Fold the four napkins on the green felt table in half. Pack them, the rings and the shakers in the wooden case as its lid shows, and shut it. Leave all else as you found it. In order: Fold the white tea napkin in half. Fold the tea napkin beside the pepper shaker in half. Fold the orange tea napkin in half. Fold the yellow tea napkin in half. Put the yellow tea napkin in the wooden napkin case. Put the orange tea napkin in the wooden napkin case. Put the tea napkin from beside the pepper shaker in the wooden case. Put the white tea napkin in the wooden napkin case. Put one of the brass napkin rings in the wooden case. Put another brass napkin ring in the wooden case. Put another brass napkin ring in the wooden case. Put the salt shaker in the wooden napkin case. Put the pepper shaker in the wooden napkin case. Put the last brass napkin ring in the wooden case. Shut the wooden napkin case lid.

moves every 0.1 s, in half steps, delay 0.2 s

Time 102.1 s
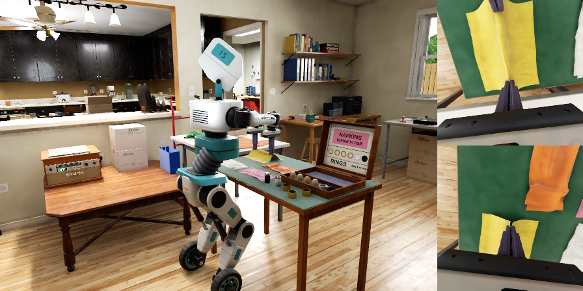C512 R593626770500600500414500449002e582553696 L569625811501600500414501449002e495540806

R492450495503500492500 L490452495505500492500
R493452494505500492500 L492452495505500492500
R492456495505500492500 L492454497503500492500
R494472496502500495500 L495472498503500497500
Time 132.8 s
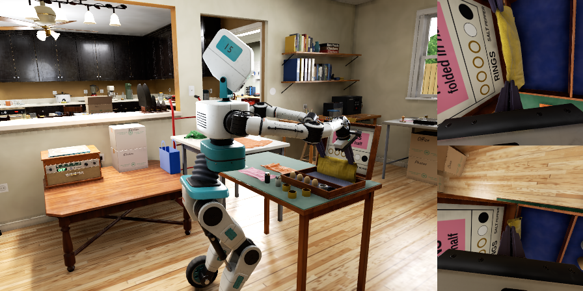C512 R679609639540588525425548454002e601552568 L655609679541588525425548454002e562539697

R475514486499500503500 L475514484
R477518485 L478516487
R480520486 L480520486
R480518488 L480520488
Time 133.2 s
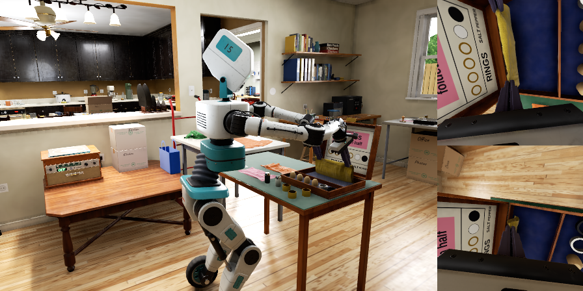C512 R673612635540589524424546454002e600554561 L649612675540588524425547454002e561539701

R480518488 L479520489499500503500
R479520489499498503500 L479520489
R480522488 L480522488
R483524489 L482524488
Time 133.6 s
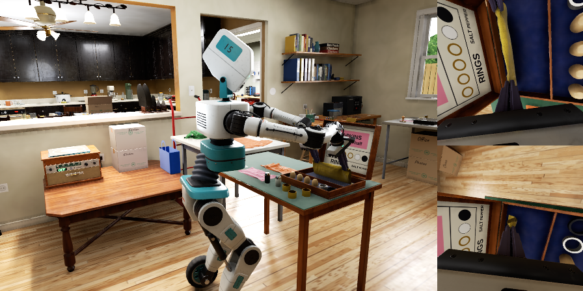C512 R669616632539589524424546454002e598556555 L644616673539589524424546454002e561539703

R483528489 L483526489
R483528489499500503500 L483528489499500503500
R483526489 L483526489
R483526489 L485526489
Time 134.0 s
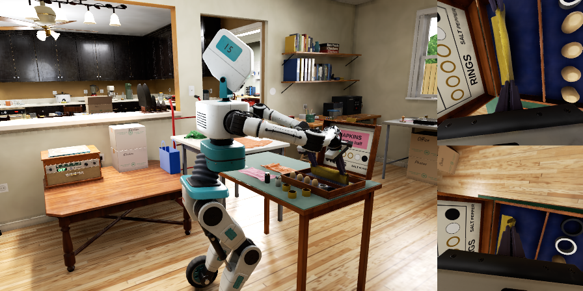C512 R665622630538589524424545453002e597558552 L640622670539589524424545454002e561541703

R485526489 L486526491
R484526491 L483526489
R484526491 L484526491498500501500
R486526491499500503500 L486526491
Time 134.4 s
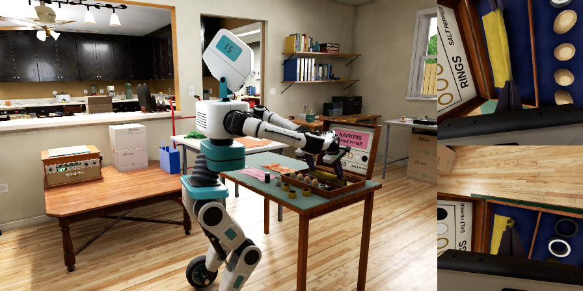C512 R661627627538590523424544453002e595560549 L637627668538589523424545453002e561544703

R486526491 L484526491
R486526492 L486526491501500502500
R490514495 L492514495
hold
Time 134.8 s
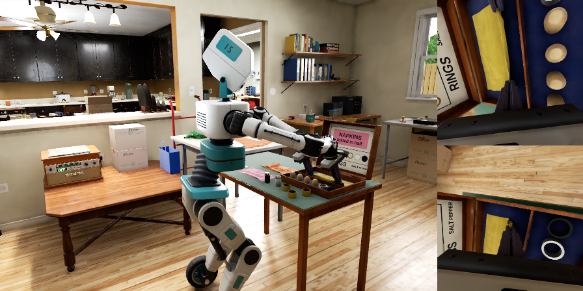C512 R658633625537590523423543453002e594563547 L633633666538590523423544453002e561547703

R500500500
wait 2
R500500500500500500513 L500500500500500500514
hold
R500498500
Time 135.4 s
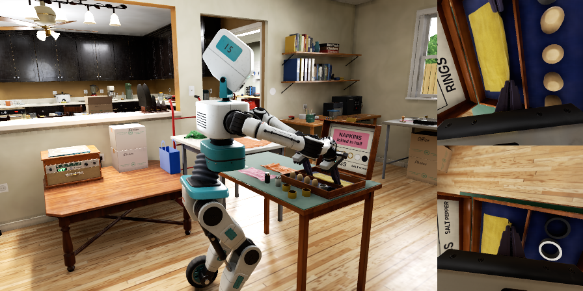C512 R657634625537590523423543453002e593563546 L632634665537590523423544453002e561547703

hold
L500498500
hold
R500498500 L500498500
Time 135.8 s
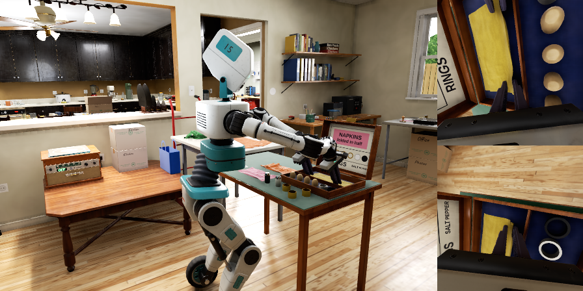C512 R657634625537590523423543453015e593563546 L632634665537590523423544453016e561547703

L500498500
R499496498 L500496500
R497490497 L497490497498500501500
R494486496498500501500 L492486495
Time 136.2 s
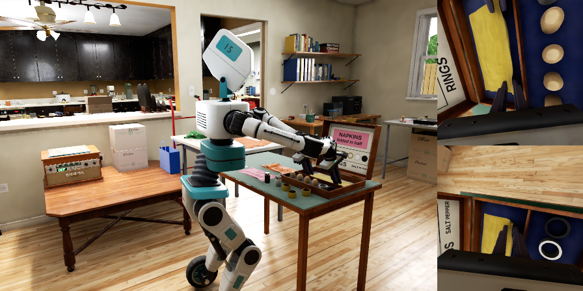C512 R657634625537590523423543453015e594563546 L632634665537590523423544453016e561547703

R492484495499500503500 L492484495499500503500
R490484495499500503500 L492484495
R490484495499500503500 L492484495499500503500
R492482497 L492482497
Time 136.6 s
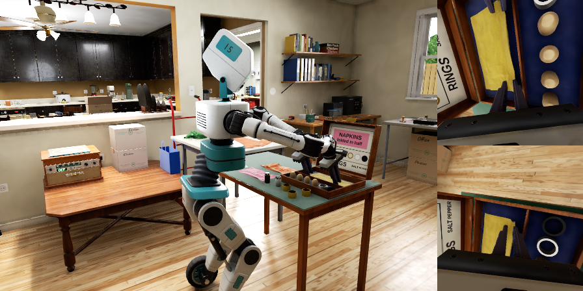C512 R656631624536591522423542452015e593562545 L631631665536591522423543453016e561546704

R504472500 L503474503
R514464508501500497500 L514466508501498497500
R517462511 L517462511
R517464511501500497500 L514464509501500497500
